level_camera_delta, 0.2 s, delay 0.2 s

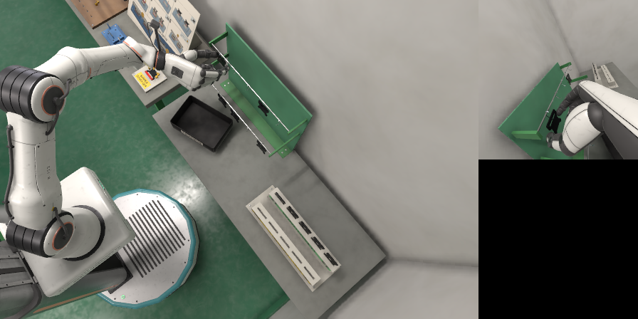R -67 916 630, 73 44 52, 59 -3 -81, 28, tips 21 32 177, 21 101 178, 9 61 105, -14 57 93, -30 56 85. Base. Camera 1186, 0 96 28, 100 0 0

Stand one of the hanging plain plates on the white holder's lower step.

R499500500500500500492t500505500i500494500m500500500r500501499l500501499
